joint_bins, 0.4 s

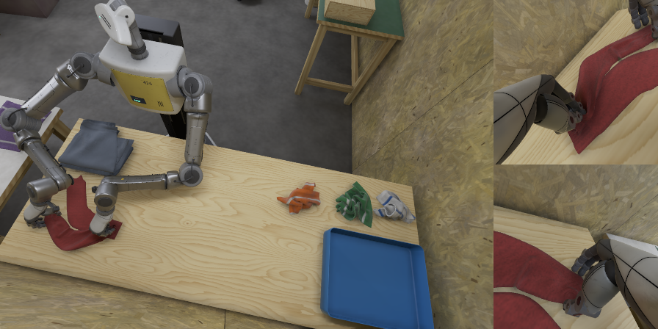R joints 48 53 -62 101 31 -88 100, 694 -333 24, 0 0 -100, 74 -67 0, 54, tips 13 16 134, 25 86 135, 6 86 135, -11 86 131. L joints 50 14 -54 90 22 -79 49, 678 -66 31, -1 1 -100, -94 34 1, 0, tips 20 -55 131, 28 -62 138, 8 -58 137, -11 -51 131. Torso joints 691. Base. Camera 766 507 1150, -43 -1 -90, -17 98 8

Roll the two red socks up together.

127 127 128 126 127 129 128 133 128 128 128 128 128 128 128 128 128 128 128 128 128 128 128 128 128 128 128 0 128 128 128 128 128 128 128 128 128 128 128 128 128 128 128 128
